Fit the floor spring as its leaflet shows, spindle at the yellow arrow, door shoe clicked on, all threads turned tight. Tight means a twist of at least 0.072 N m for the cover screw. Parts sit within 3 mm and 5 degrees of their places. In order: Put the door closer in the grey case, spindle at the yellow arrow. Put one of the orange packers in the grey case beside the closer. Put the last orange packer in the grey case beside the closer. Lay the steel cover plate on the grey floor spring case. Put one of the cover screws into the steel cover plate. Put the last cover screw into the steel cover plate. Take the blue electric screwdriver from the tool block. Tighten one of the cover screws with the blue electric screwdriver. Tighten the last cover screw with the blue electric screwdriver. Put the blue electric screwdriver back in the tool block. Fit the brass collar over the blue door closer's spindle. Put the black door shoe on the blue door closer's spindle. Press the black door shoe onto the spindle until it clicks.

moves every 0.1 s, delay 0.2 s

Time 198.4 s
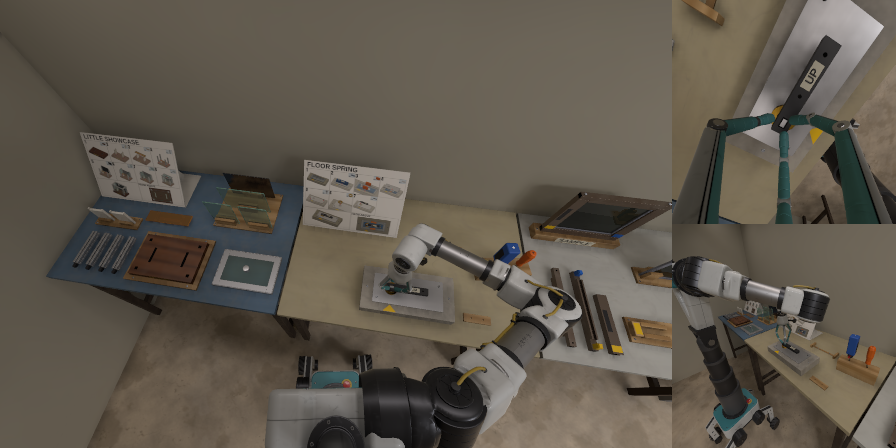C560 R549766339500600501483501402046t500468700i524513701m475514701e625681293

R499443493519500499500t500491500i509506499m492505499
R498445495518500499500t500493500i502502500m498501500
R499448497514500499500m499501500
R499456497508500500500e508480491
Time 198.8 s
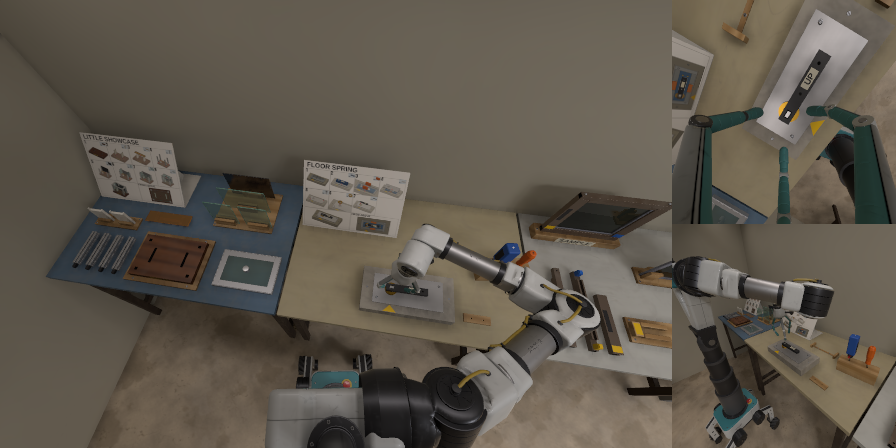C560 R550748339500598520483520404080t500454700i541523700m459523700e630674288

R498466499504500500500
R499479499
R499489499
hold
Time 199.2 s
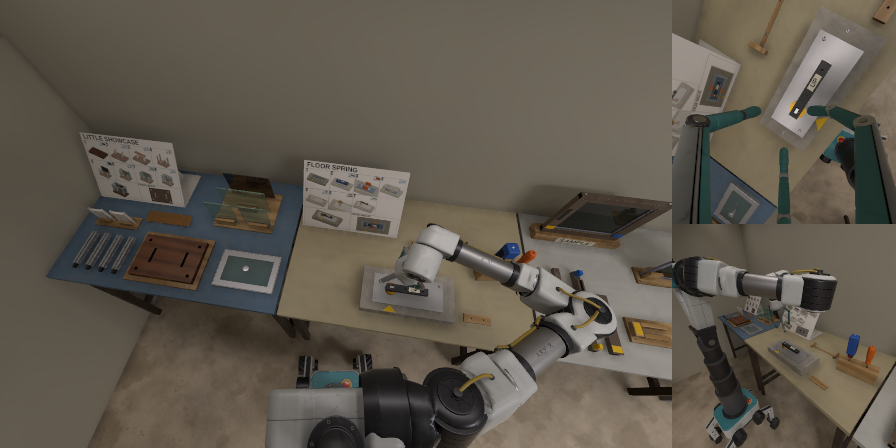C560 R549736339501596527483527405081t500454700i541524700m459523700e631669287

hold
hold
hold
hold
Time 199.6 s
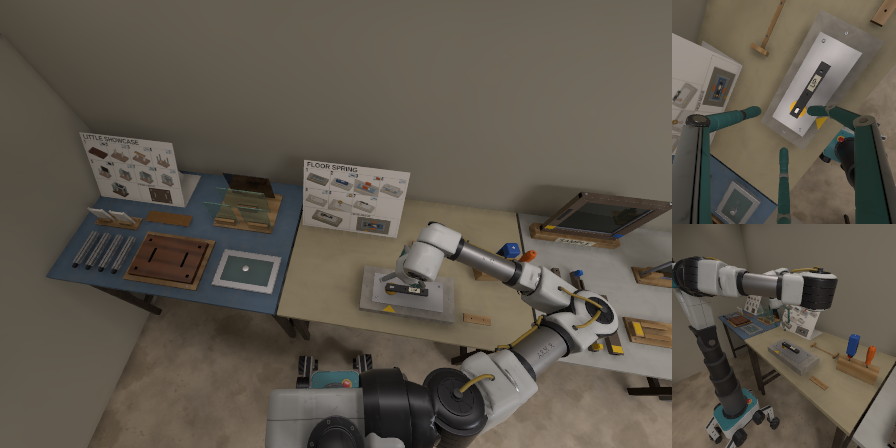C560 R550735339501596527483527405081t500454700i541524700m459523700e631668287

hold
hold
hold
hold
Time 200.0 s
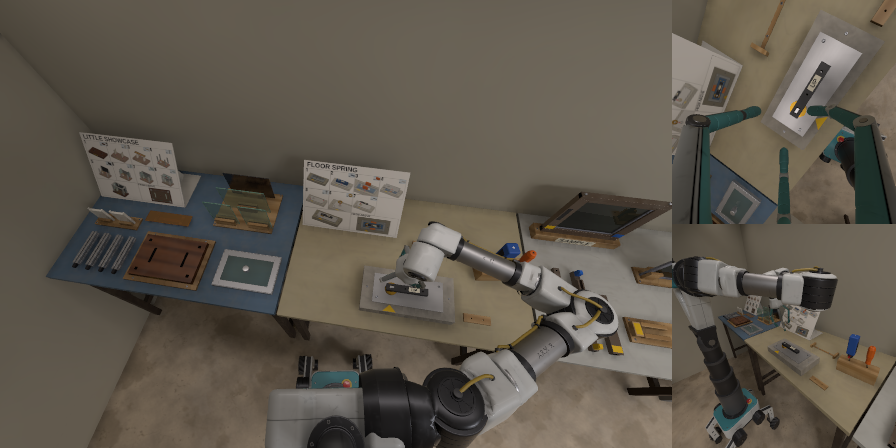C560 R550735339501596527483527405081t500454700i541524700m459523700e631668287

hold
hold
hold
hold
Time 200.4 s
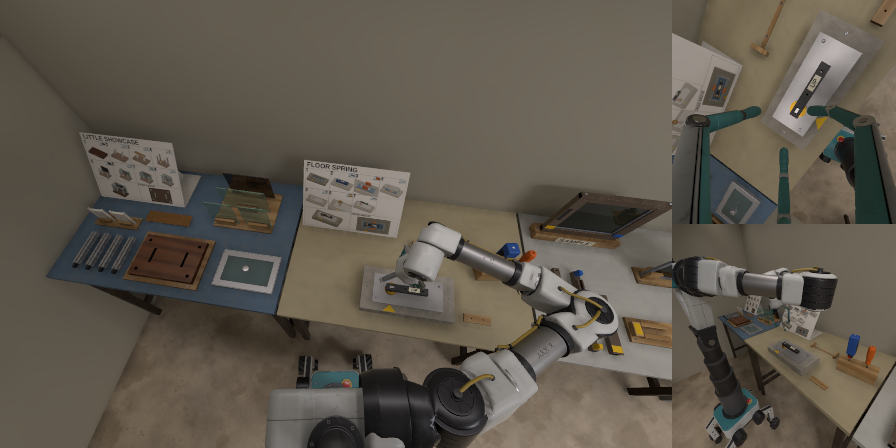C560 R550735339501596527483527405081t500454700i541524700m459523700e631668287

done
